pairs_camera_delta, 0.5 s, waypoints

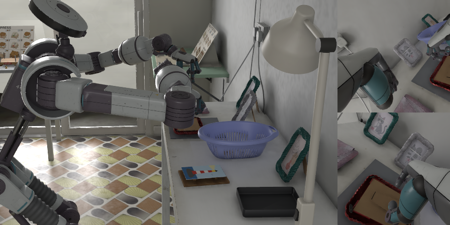R 98 14 2209, 0 94 34, 100 -3 8, 26, tips 24 26 134, 25 91 136, 9 54 93. L 120 -164 2377, 30 94 18, -85 17 51, 0, tips 30 -54 100, 26 -60 154, 8 -55 93. Base. Camera 827, 0 -94 -34

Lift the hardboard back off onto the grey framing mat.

R: position x=-11 y=+21 z=+23 grip=-1 thumb thumb_x=+0 thumb_y=+0 thumb_z=+0 index index_x=+0 index_y=+0 index_z=+0 middle middle_x=+0 middle_y=+0 middle_z=-1 | L: position x=+0 y=+0 z=+0 thumb thumb_x=+1 thumb_y=+0 thumb_z=+0 index index_x=+0 index_y=+0 index_z=+0 middle middle_x=+0 middle_y=+0 middle_z=+0 | base forward=+0 left=+0 turn_left=+0.0
